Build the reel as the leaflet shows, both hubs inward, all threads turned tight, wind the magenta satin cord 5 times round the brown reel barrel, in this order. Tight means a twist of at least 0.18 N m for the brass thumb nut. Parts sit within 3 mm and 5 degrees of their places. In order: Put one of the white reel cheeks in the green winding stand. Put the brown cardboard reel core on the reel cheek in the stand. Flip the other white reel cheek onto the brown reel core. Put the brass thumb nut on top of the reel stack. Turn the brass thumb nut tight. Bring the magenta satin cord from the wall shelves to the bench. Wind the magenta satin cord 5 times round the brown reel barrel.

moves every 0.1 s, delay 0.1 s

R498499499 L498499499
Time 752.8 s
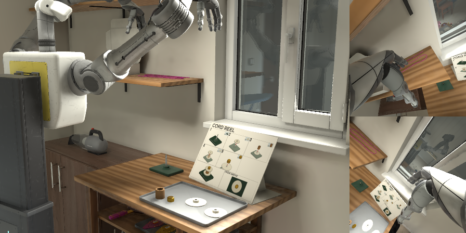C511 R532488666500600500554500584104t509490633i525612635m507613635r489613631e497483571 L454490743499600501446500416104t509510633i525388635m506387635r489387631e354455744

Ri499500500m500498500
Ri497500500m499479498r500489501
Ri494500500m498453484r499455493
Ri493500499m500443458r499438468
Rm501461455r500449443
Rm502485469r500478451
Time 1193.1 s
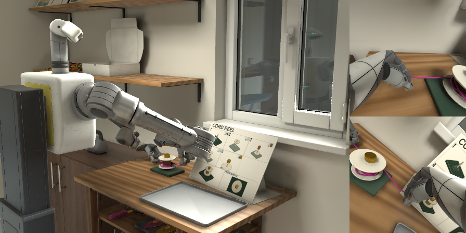C511 R511649718500600500566500575000t519547624i520559625m507548568r488547560e521594613 L476664779553573457436500423000t519456623i520444624m507451568r489453560e372568771

R494499493t502516491 Lt502485493
R499500488t502516491 Lt502485493
R503501484t502516491e504497487 Lt502485493
R507502481t502516491e505496483 Lt502485493
R508502480t502516491e504497482 Lt502485493
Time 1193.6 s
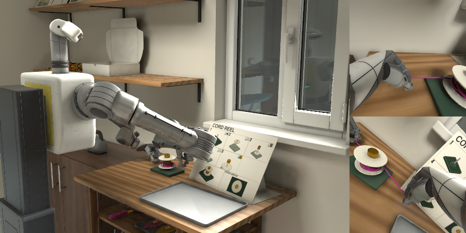C511 R511649711500600500566500575000t519547624i520559625m507548568r488547560e523594607 L476664779553573457436500423000t519456623i520444624m507451568r489453560e372568771

R509502480t502516491e504498482 Lt502485493
R507501485t502516491 Lt502485493
Rt502516491 Lt502485493
Rt502516491 Lt502485493
R499500499t502516491 Lt502485493
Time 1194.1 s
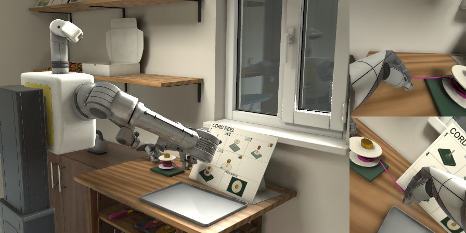C511 R514650705500600500566500575000t519547624i520559625m507548568r488547560e524594601 L476664779553573457436500423000t519456623i520444624m507451568r489453560e372568771

Rt502516491 Lt502485493
Rt502516491 Lt502485493
Rt502516491 Lt502485493
R500499498t502516491 Lt502485493
R501499496t502516491 Lt502485493
R502499495t502516491 Lt502485493
R502499495t502516491 Lt502485493
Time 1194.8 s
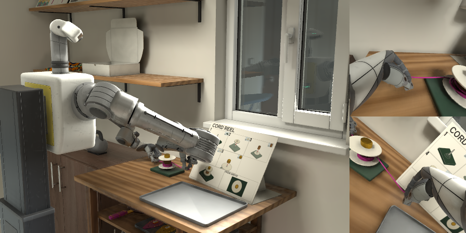C511 R514651705500600500566500575000t519547624i520559625m507548568r488547560e524594600 L476664779553573457436500423000t519456623i520444624m507451568r489453560e372568771

R502500495t502516491 Lt502485493
R502500495t502516491 Lt502485493
R501499496t502516491 Lt502485493
Rt502516491 Lt502485493
Rt502516491 Lt502485493
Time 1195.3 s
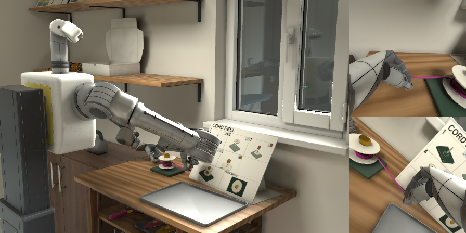C511 R515651703500600500566500575000t519547624i520559625m507548568r488547560e524594598 L476664779553573457436500423000t519456623i520444624m507451568r489453560e372568771

Rt502516491 Lt502485493
R499499499t502516491 Lt502485493
R490499501500497500500t502516491 Lt502485493
R479499502500493500500t502516491 Lt502485493
R466498504500490500500t502516491 Lt502485493
R456498505500487500500t502516491e497503513 Lt502485493
R451498507500485500500t502516491e496503516 Lt502485493
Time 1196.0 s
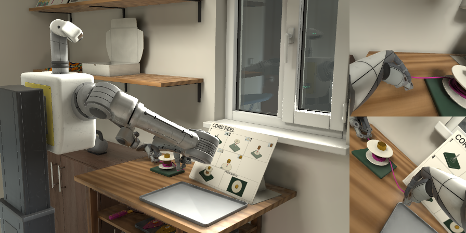C511 R502650705500600500554500584000t519547624i520559625m507548568r488547560e523595601 L477664779553573457436500423000t519456623i520444624m507451568r489453560e372568771

R451498508500485500500t502516491e495505519 Lt502485493
R452499514500484501500t502516491e494505524 Lt502485493
R456498521500483501500t502516491e493502531 Lt502485493
R462497530500483500500t502516492e492498537 Lt502485493
R467498536500484500500t502516492e491495540 Lt502485493
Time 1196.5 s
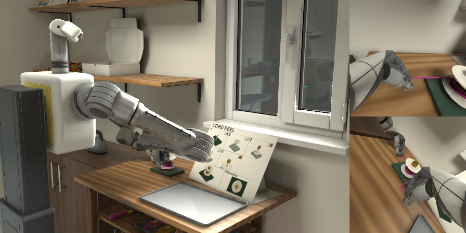C511 R479650713500600499529500596000t519547624i520559625m507548568r488547560e520597611 L476664779553573457436500423000t519456623i520444624m507451568r489453560e372568771

R470498539501484501500t502516491e490492541 Lt502485493
R473497541501484501500t502516491 Lt502485493
R482497543501485501500t502516491 Lt502485493
R491497545501487501500t502516492 Lt502485493
R501497545501488501500t502516492 Lt502485493
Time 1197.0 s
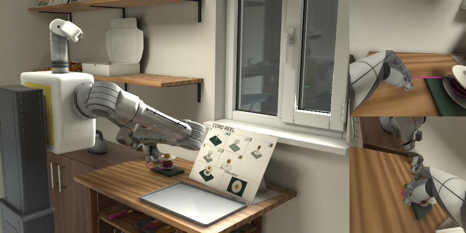C511 R466649735500600499500501600000t519547624i520558625m507548568r488547560e514592633 L476664779553573457436500423000t519456623i520444624m507451568r489453560e372568771

R508497544501490500500t502516491 Lt502485493
R515497542501494500500t502516491 Lt502485493
R519497539t502516491e486485528 Lt502485493
R523497534502503500500t502516492e487488522 Lt502485493
R528497529502507500500t502516492 Lt502485493
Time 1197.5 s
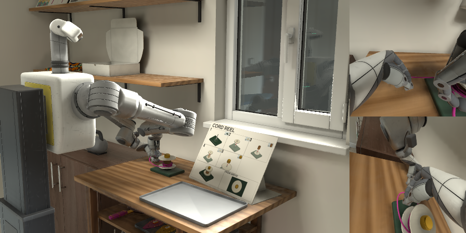C511 R471649759500600499488501599000t519547624i520558625m507548568r488547560e507583651 L476664779553573457436500423000t519456623i520444624m507451568r489453560e372568771

R532498521501510500500t502516491 Lt502485493
R536498513501513500500t502516491 Lt502485493
R539498506501514500500t502516491 Lt502485493
R539498500501515500500t502516491 Lt502485493
R535498493501516499500t502516491 Lt502485493
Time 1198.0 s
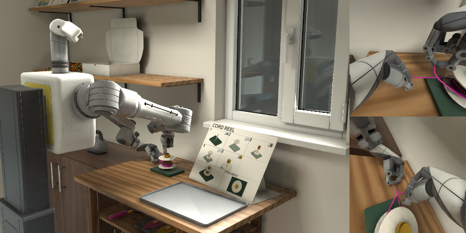C511 R489649768499600499508501600000t519547624i520558625m507548568r488547560e503581657 L476664779553573457436500423000t519456623i520444624m507451568r489453560e372568771

R530498486501518499500t502516491 Lt502485493
R525498480501519499500t502516491 Lt502485493
R522498477500518500500t502516491e510505485 Lt502485493
R517499475500516500500t502516491e510504485 Lt502485493
R511499474500514499500t502516491 Lt502485493
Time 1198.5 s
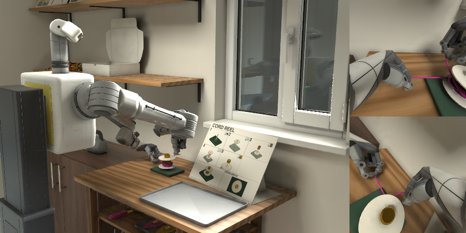C511 R504648760500600500540500592000t519547624i520559625m507548568r488547560e508585649 L476664779553573457436500423000t519456623i520444624m507451568r489453560e372568771

R505499473499512500500t502516491 Lt502485493
R501499472499511500500t502516491 Lt502485493
R500500473499509500500t502516491 Lt502485493
R499500477500507500500t502516491 Lt502485493
R499500486499504500500t502516491 Lt502485493
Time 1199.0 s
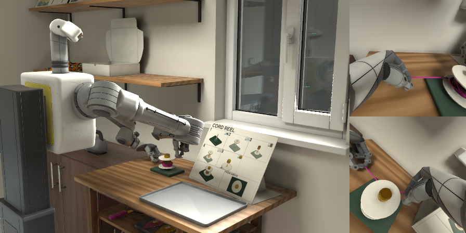C511 R506648746500600501558500581000t519547624i520559625m507548568r488547560e513589639 L476664779553573457436500423000t519456623i520444624m507451568r489453560e372568771

Rt502516491 Lt502485493
R500499498t502516491 Lt502485493
R500499498500500500500t502516492 Lt502485493
Rt502516492 Lt502485493
Rt502516491 Lt502485493
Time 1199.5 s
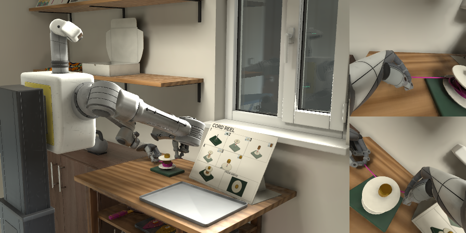C511 R505648744500600500560500580000t519547624i520559625m507548568r488547560e514589637 L476664779553573457436500423000t519456623i520444624m507451568r489453560e372568771

R498499495500503500500t502516491 Lt502485493
R497499492500507500500t502516491 Lt502485493
R495500489500509500500t502516491 Lt502485493
R494500488500510500500t502516491 Lt502485493
R494500488500510500500t502516491e497504501 Lt502485493
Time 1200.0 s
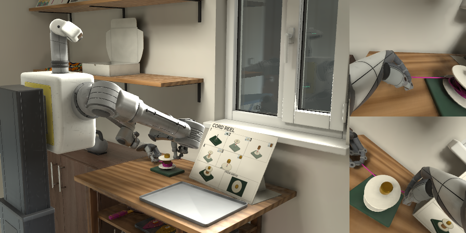C511 R503648740500600500570500572000t519547624i520559625m507548568r488547560e513592636 L476664779553573457436500423000t519456623i520444624m507451568r489453560e372568771

R493500488500510500500t502516491e497504502 Lt502485493
R494500489500510500500t502516491 Lt502485493
R494500491499510500500t502516492 Lt502485493
R494500492499509499500t502516492 Lt502485493
R494500492500509499500t502516492 Lt502485493
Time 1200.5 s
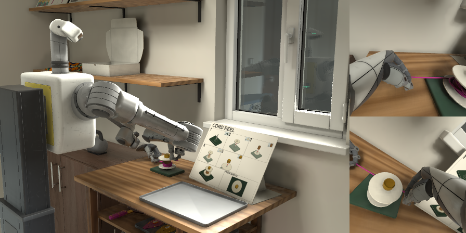C511 R500649737500600500581500559000t519547624i520559625m507548568r488547560e512595636 L476664780553573457436500423000t519456623i520444624m507451568r489453560e372568771

R495500491500509500500t502516491 Lt502485493
R494501491499509500500t502516491 Lt502485493
R495501491499508500500t502516491 Lt502485493
R496500491499507500500t502516492 Lt502485493
Rt502516492i502483490 Lt502485493
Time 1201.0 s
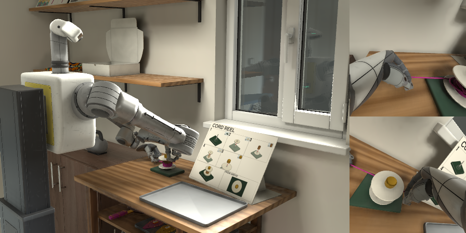C511 R497649734500600500589500545000t519548624i521559625m507548568r488547560e508599638 L476664780553573457436500423000t519456623i520444624m507451568r489453560e372568772

Rt502516492 Lt502485493
Rt502516491 Lt502485493
R500499496500500500500t502516491 Lt502485493
Rt502516491 Lt502485493
R501499496t502516491 Lt502485493
R502499497t502516491 Lt502485493
R502500497500499500500t502516491 Lt502485493
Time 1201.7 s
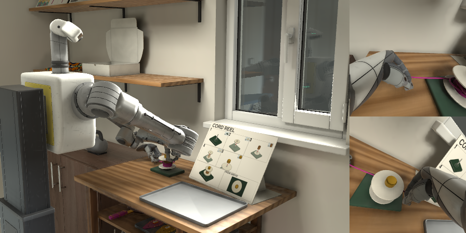C511 R496649734500600500590500544000t519547624i520559625m507548568r488547560e507599639 L476664779553573457436500423000t519456623i520444624m507451568r489453560e372568771

R502500498t502516491 Lt502485493
R503499498500499500500t502517492 Lt502485493
R502499499t502517492 Lt502485493
R501499499t502517491 Lt502485493
Rt502517491 Lt502485493
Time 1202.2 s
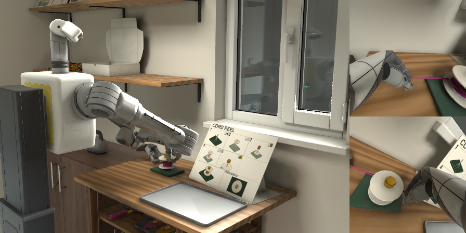C511 R497650734500600500589500545000t519547624i519558625m507548568r488547560e507599638 L476664779553573457436500423000t519456623i520444624m507451568r489453560e372568771

Rt502517491 Lt502485493
Rt502517491 Lt502485493
Rt502517492 Lt502485493
Rt501510494i502489493m500500502r500499502 Lt502485493
Rt499497498i500501497m500497505r500499505 Lt502485493
Rt498487499i499509499m499499510r501497509 Lt502485493
Rt498486499i499511499m499500506r501499506 Lt502485493
Rm500500503r500499505 Lt502485493
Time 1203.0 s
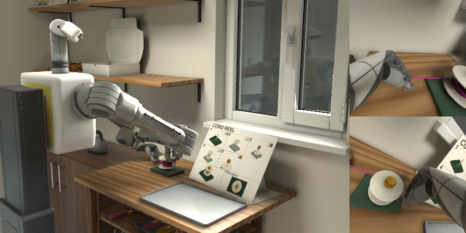C511 R498650734500600500589500545004t517536622i519566623m507547576r489544568e507599639 L476664779553573457436500423000t519456623i520444624m507451568r489453560e372568771

Rt499496500i499503500m500500502r500499503 Lt502485493
Lt502485493
Rm500500502 Lt502485493
Rm500500502 Lt502485493
Lt502485493
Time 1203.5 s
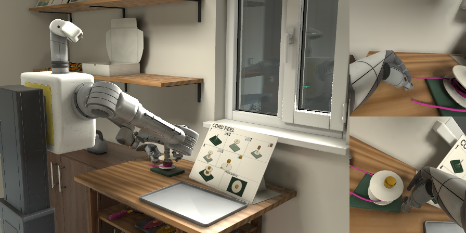C511 R498650734500600500589500545009t517532622i518569623m507546579r489543571e507599639 L476664779553573457436500423000t519456623i520444624m507451568r489453560e372568771

Lt502485493
R500499498m500501501 Lt502485493
R501498494e504496498 Lt502485493
R502497489 Lt502485493
R503497486500499500500 Lt502485493
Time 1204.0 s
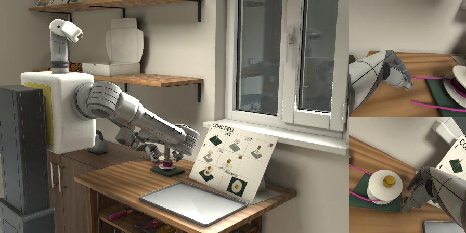C511 R498649732500600500589500545010t517532622i518569623m507547580r489543571e509598637 L476664779553573457436500423000t519456623i520444624m507451568r489453560e372568771

R504498485 Lt502485493
R505496482500498500500 Lt502485493
R506495478500496500500 Lt502485493
R507494475500495500500 Lt502485493
R507493473500495500500 Lt502485493
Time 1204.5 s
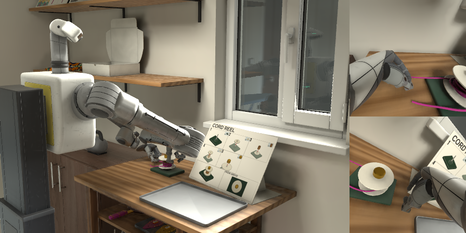C511 R501647722500600500587500550010t517532622i518569623m507547580r489543571e515598627 L476664779553573457436500423000t519456623i520444624m507451568r489453560e372568771

R508491467500494500500e517492468 Lt502485493
R509490461499492501500e519488461 Lt502485493
R509489458499491501500e518487456 Lt502485493
R508489458500491500500e515487456 Lt502485493
R506491465500493500500 Lt502485493
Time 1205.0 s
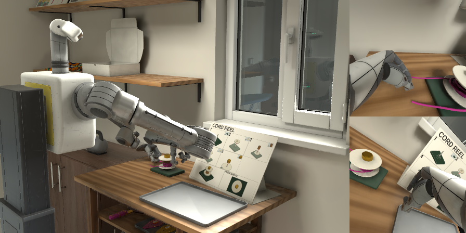C511 R505643704500600500580500561010t517532622i518569623m507547580r489543571e522594610 L476664779553573457436500423000t519456623i520444624m507451568r489453560e372568771

R504493476499495501500 Lt502485493
R502497488 Lt502485493
R500499496 Lt502485493
R499499499500500500500 Lt502485493
Lt502485493
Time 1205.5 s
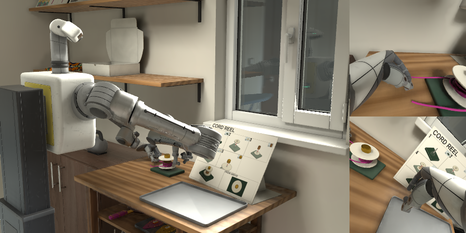C511 R507641696500600500576500565010t517532622i518569623m507547580r489543571e526590598 L477664779553573457436500423000t519456623i520444624m507451568r489453560e372568771

Rt500499500i500501500 Lt502485493
R497498502500497500500t500497500i500503500 L500498499500503500500t502485493
R494497507500492499500i500502500 L500498499500506499500t502485493
R490495511499488498500 L501498500500508499500t502485493
R487494514499484498500 L500499500499508500500t502485493
R485493516500482498500 L500498500499509500500t502485493
